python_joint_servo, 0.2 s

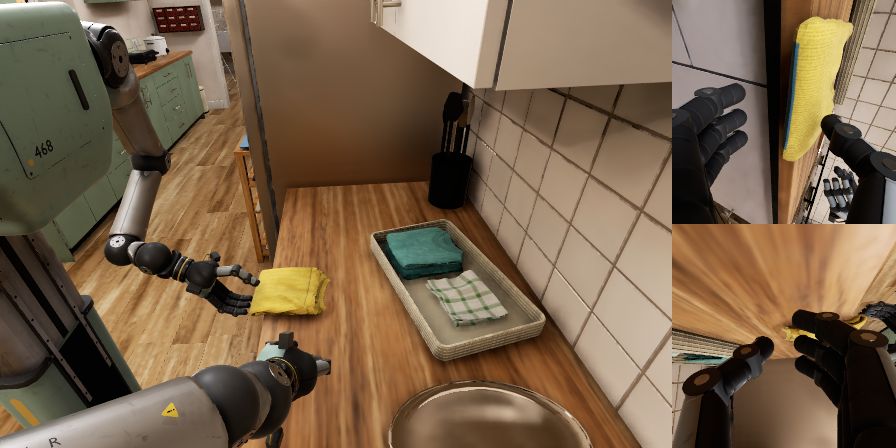R joints 69 62 -106 109 -25 11 -42, 452 -139 992, 10 71 -70, -99 14 0, 17, tips 0 -18 145, 23 16 147, 0 16 146, -23 16 147. L joints -10 37 -86 109 75 -13 -162, 302 116 912, 90 -12 -42, 42 -5 91, 64, tips 0 42 145, 23 -40 147, 0 -40 147, -23 -40 146. Torso joints 921. Base. Camera 524 -529 1524, 0 84 -55, 100 -3 -4
right.servo_j([1.202, 1.080, -1.844, 1.898, -0.442, 0.185, -0.735])
right.gripper.move(0.017)
right.move_thumb(0.000, -0.018, 0.145)
right.move_index(0.023, 0.016, 0.147)
right.move_middle(0.000, 0.016, 0.146)
right.move_ring(-0.023, 0.016, 0.147)
left.servo_j([-0.182, 0.641, -1.501, 1.902, 1.302, -0.226, -2.836])
left.gripper.move(0.064)
left.move_thumb(0.000, 0.042, 0.145)
left.move_index(0.023, -0.040, 0.147)
left.move_middle(0.000, -0.040, 0.147)
left.move_ring(-0.023, -0.040, 0.146)
torso.move(0.921)
base.move(0.000, 0.000, 0.000)

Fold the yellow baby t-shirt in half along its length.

right.gripper.move(0.016)
right.move_ring(-0.023, 0.016, 0.146)
left.servo_j([-0.184, 0.632, -1.467, 1.903, 1.282, -0.231, -2.843])
left.gripper.move(0.065)
left.move_index(0.023, -0.041, 0.147)
left.move_ring(-0.023, -0.041, 0.146)
